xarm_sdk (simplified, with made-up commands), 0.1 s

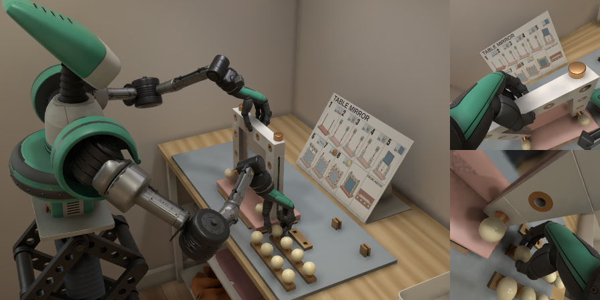R 524 -203 58, -21 -27 -94, 98 -5 -20, 27, tips 15 27 124, 24 69 125, 6 70 125, -10 40 63, -21 39 57. L 565 -1 300, 0 -19 -98, -100 -1 1, 30, tips 15 -24 124, 22 -69 125, 4 -69 125, -13 -70 122, -27 -70 109. Base. Camera -106 -1275 1026, 35 80 -49, 91 -41 -2
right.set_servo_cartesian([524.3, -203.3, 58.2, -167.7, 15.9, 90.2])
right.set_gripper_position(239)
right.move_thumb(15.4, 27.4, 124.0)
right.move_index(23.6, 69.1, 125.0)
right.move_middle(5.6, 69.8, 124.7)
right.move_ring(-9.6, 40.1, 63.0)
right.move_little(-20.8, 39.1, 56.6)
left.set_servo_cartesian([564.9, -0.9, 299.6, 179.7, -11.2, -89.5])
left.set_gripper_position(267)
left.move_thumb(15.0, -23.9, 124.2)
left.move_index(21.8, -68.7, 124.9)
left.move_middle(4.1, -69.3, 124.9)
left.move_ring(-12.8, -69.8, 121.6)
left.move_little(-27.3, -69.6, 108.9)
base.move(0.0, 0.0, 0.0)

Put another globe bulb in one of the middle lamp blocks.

right.set_servo_cartesian([524.8, -203.3, 73.8, -168.8, 15.9, 89.9])
right.set_gripper_position(110)
right.move_thumb(17.2, 48.9, 116.6)
right.move_index(22.5, 59.0, 122.3)
right.move_middle(6.0, 58.9, 120.9)
right.move_ring(-9.6, 40.2, 60.7)
right.move_little(-19.9, 38.8, 54.3)
left.set_servo_cartesian([565.4, -0.6, 299.6, 179.8, -11.2, -89.4])
left.set_gripper_position(135)
left.move_thumb(17.8, -56.8, 112.3)
left.move_index(20.9, -51.8, 119.8)
left.move_middle(4.3, -60.4, 121.8)
left.move_ring(-12.7, -66.1, 120.9)
left.move_little(-27.3, -68.4, 108.9)
base.move(0.3, 0.1, 0.0)
